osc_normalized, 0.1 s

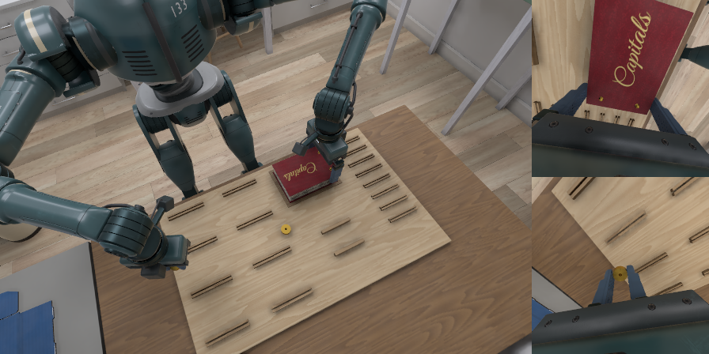R 527 -180 95, 0 -1 -100, 41 91 -1, 24. L 439 249 53, 1 0 -100, -100 4 -1, 105. Base. Camera 763 -25 700, -48 16 -86, 45 89 -8

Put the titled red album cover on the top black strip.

[0.000, 0.000, 0.000, 0.000, 0.000, 0.000, 0.68, 0.000, 0.000, 0.000, 0.000, 0.000, 0.000, -0.82, 0.000, 0.000, 0.000]
